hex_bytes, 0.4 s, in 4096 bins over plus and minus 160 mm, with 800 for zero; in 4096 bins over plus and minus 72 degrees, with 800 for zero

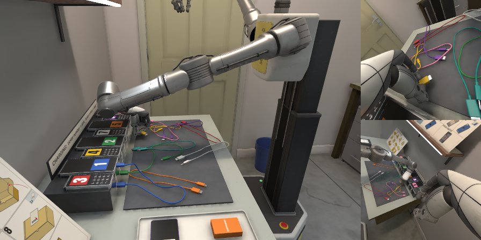R 22 -31 1285, 12 99 -12, -71 0 -70, 23, tips 15 31 134, 25 70 135, 6 71 135, -11 71 131. L -164 461 875, 8 100 -2, -68 4 -73, 2, tips 18 -38 122, 19 -64 123, 7 -47 69, -11 -45 61. Base. Camera 487, 0 41 91, 100 0 0

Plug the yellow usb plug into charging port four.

7FD7FF800800800800C658008008008008008008008008008008008008017FD7E0800800800FFF8008008008008008008008007F48007EF803800800800
